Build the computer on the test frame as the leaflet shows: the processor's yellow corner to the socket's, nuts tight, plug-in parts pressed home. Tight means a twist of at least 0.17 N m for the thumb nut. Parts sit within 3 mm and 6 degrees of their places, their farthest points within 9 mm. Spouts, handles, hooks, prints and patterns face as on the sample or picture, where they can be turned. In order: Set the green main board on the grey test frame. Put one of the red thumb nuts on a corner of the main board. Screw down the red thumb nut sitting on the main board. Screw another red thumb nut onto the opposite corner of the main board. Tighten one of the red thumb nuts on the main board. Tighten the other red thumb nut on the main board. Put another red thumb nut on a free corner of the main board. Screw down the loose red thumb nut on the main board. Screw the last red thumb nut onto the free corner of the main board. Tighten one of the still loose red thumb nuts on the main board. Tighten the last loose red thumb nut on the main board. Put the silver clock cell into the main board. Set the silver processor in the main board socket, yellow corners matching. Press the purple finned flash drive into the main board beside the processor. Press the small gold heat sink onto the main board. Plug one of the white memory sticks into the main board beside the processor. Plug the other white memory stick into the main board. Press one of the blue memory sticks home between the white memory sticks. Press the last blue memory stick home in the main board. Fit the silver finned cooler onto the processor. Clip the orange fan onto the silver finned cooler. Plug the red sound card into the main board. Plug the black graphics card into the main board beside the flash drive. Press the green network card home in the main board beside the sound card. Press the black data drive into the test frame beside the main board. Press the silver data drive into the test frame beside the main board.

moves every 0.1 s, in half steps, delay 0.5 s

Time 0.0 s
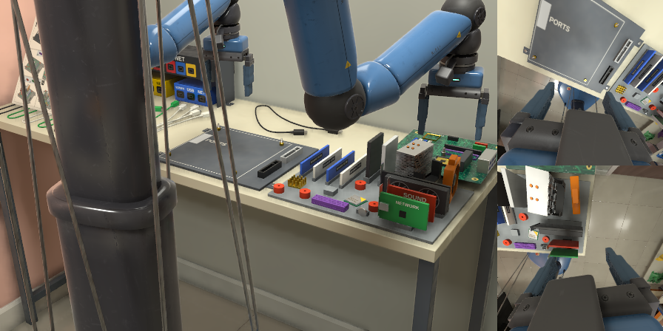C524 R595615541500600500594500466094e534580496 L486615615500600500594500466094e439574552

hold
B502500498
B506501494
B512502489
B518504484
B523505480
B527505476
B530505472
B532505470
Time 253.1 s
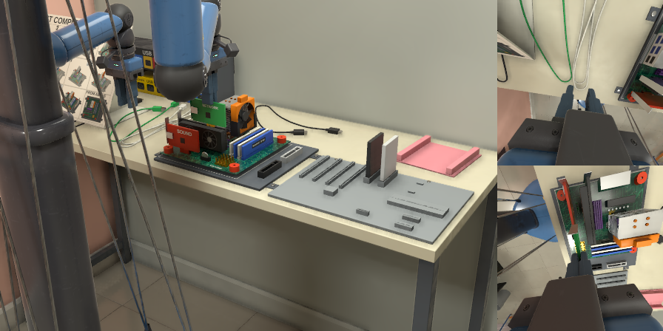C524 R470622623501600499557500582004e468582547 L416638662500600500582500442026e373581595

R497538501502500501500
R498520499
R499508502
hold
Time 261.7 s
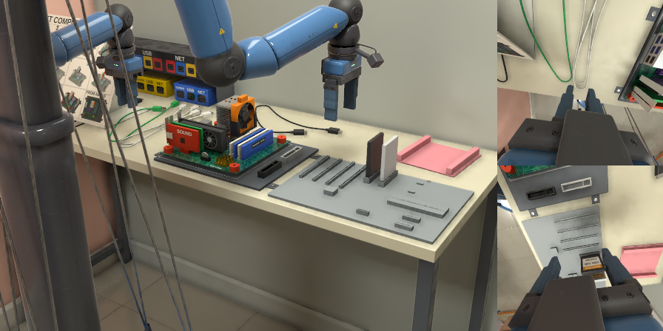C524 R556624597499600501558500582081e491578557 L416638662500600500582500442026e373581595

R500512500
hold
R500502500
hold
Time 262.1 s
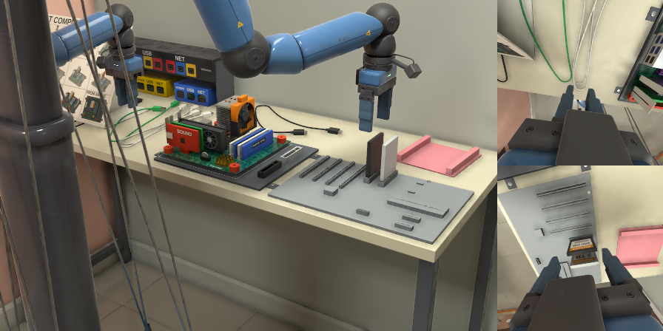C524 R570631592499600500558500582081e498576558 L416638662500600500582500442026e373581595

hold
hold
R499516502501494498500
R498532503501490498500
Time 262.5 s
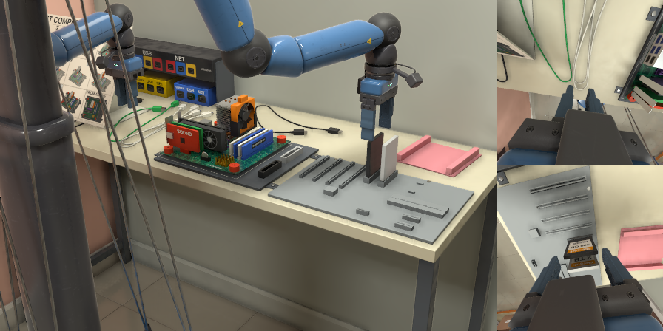C524 R570633592500600500558500582081e498576558 L416638662500600500582500442026e373581595

R499534502
R500528500
R500516500
hold
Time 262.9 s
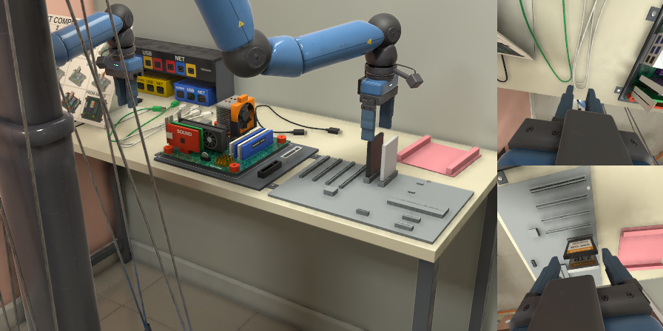C524 R570635592500600500556500583081e498576558 L416638662500600500582500442026e373581595

hold
hold
R500500500500500500478
R500500500
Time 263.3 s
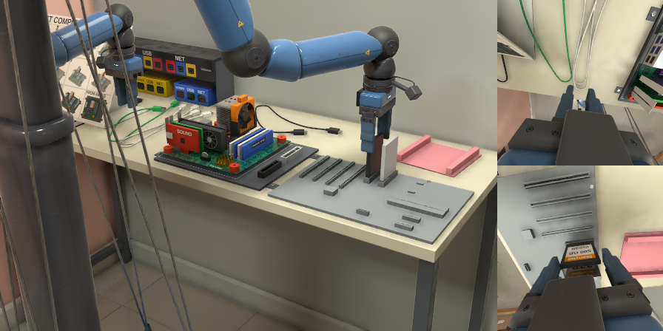C524 R570641592500600501554499584081e498576558 L416638662500600500582500442026e373581595

hold
hold
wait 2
R500490500
R500472500
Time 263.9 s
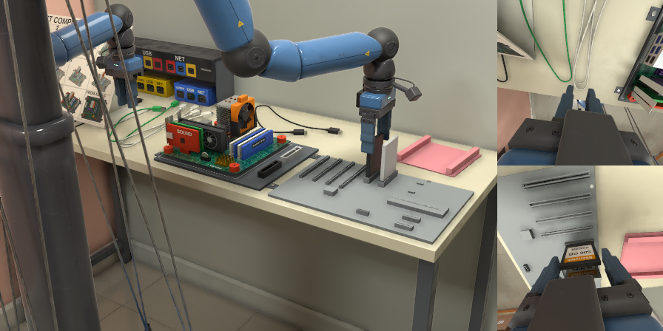C524 R570641592500600501554499584070e498576558 L416638662500600500582500442026e373581595

R493458500500508500500
R483452502500524500500
R469462505500546500500
R454482508499568502500
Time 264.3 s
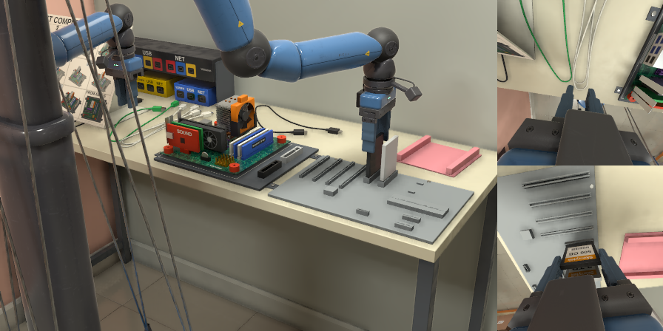C524 R570640592500600501554499584069e498576558 L416638662500600500582500442026e373581595

R445496508499582502500
R442498508500586500500
R443498511502588501500
R444500509502588501500
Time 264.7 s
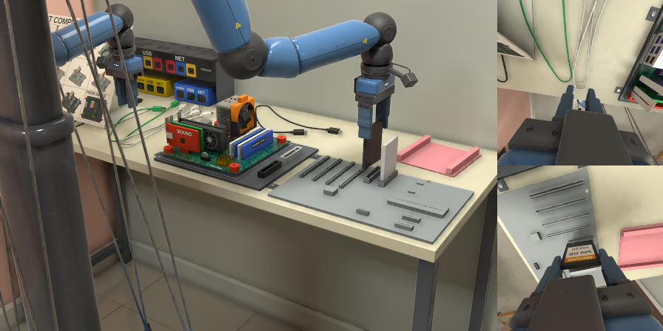C524 R567631593501600501569499572069e495577557 L416638662500600500582500442026e373581595

R442500508500588500500
R441498510500588500500
R442498508502588501500
R442498508502588501500
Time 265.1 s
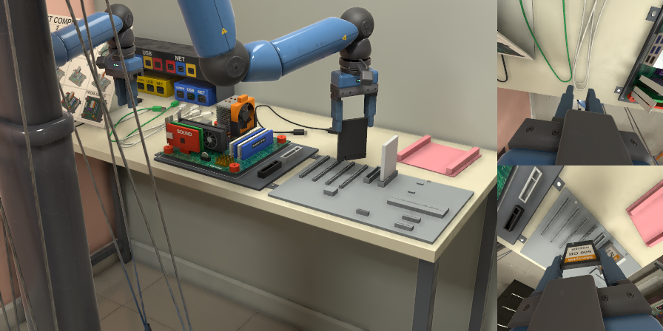C524 R554631595501600500599499515069e485580554 L416638662500600500582500442026e373581595

R444498509501588503500
R444500509501588503500
R441500510502588501500
R441498510500588500500
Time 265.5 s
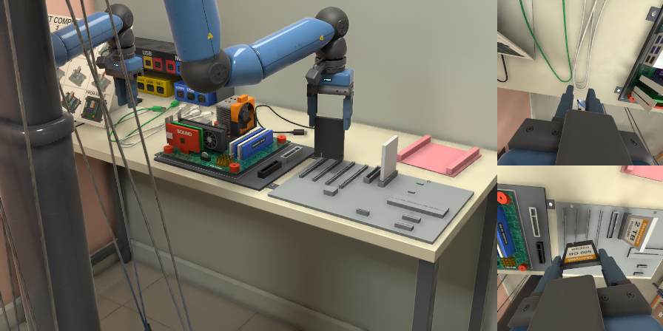C524 R541630597501600500586499449069e476581550 L416638662500600500582500442026e373581595

R442498508500588500500
R444498509502588501500
R447498509502582501500
R452500507502572501500
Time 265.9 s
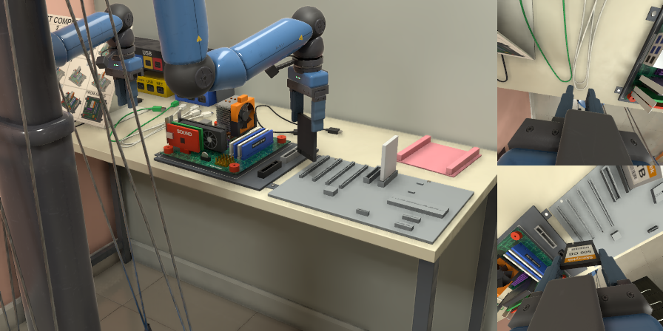C524 R528630599501600500535500406069e469582546 L416638662500600500582500442026e373581595

R465512505502556501500
R479530504500536500500
R489534503500518500500
R496522500
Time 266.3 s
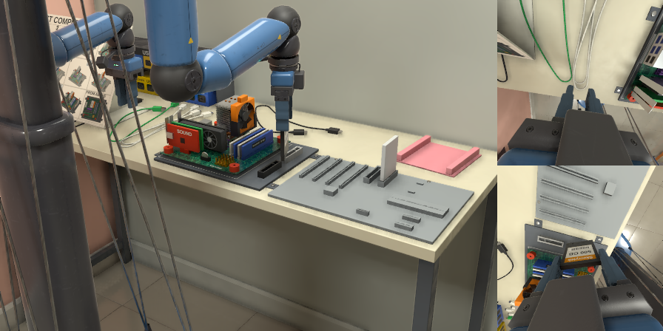C524 R516630601501600500470500404069e465582540 L416638662500600500582500442026e373581595

R500508500
hold
hold
hold
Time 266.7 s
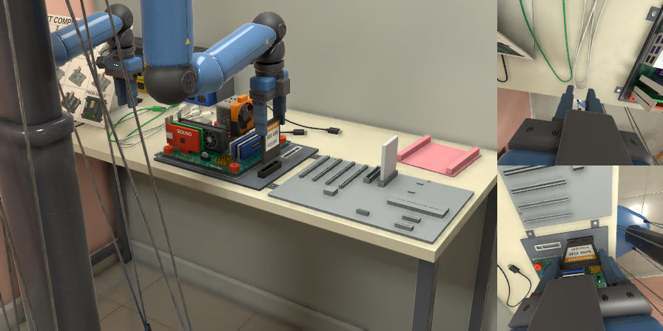C524 R510635602501600500443500418069e463582538 L416638662500600500582500442026e373581595

hold
hold
R498502499504502498500
R495504497509502496500
R493506496509502496500
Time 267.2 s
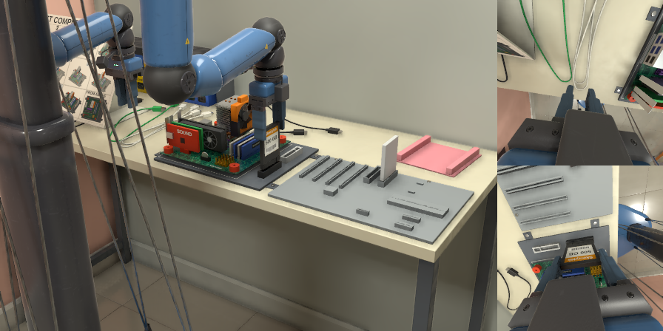C524 R510636602501600500443500418069e463582537 L416638662500600500582500442026e373581595

R496506495507500495500
R498506499
R498506499
R496504495
R493504492
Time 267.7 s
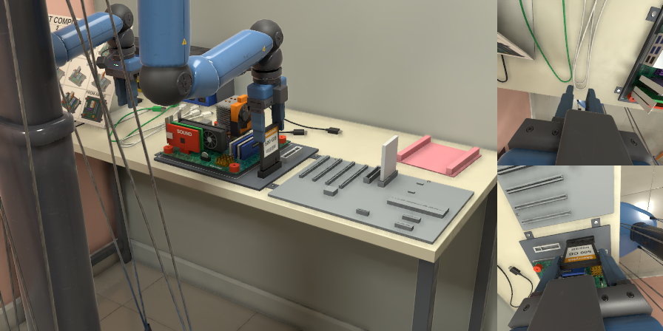C524 R509637602503600505442506419069e460581534 L416638662500600500582500442026e373581595

R494510494495502504500
R497516498491504508500
hold
hold
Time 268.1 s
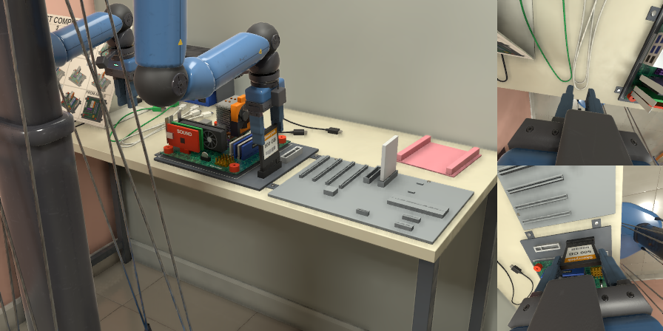C524 R509638601505600507443509418069e459581532 L416638662500600500582500442026e373581595

R496508495495508504500
hold
hold
R499512497494508506500
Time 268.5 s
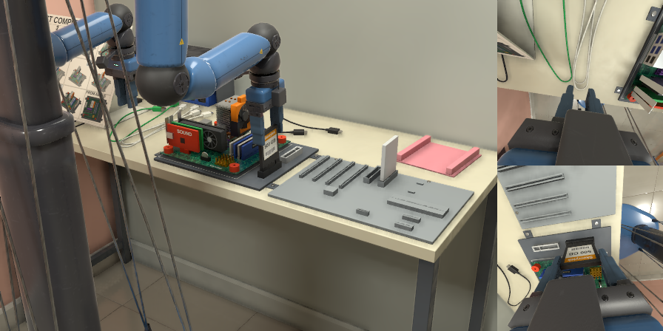C524 R509639601503600505445506417069e460581534 L416638662500600500582500442026e373581595

R502520501492508507500
R502524501
R500532500496508502500
R498532496
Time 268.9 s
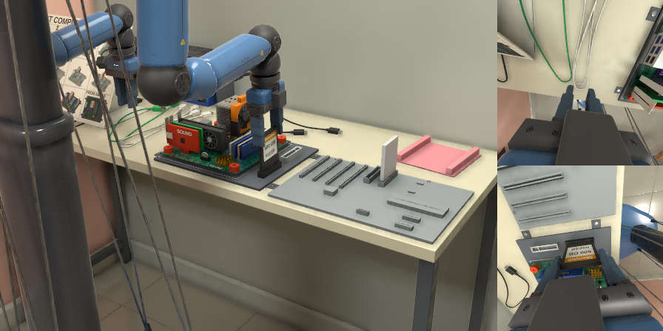C524 R509639601503600504445505417069e461581534 L416638662500600500582500442026e373581595

hold
R499518497
R499506497
R499502497
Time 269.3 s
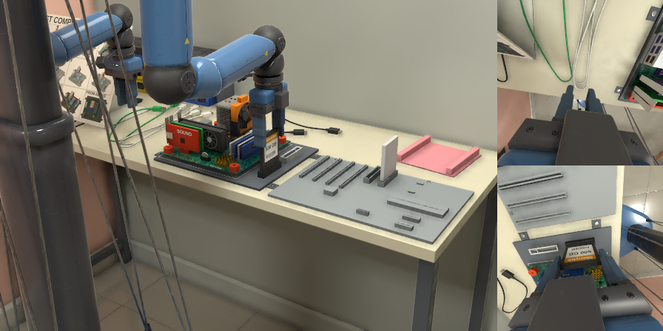C524 R510641602500600500445500417069e463582538 L416637662500600500582500442026e373581595

hold
hold
hold
R498502499500506500512
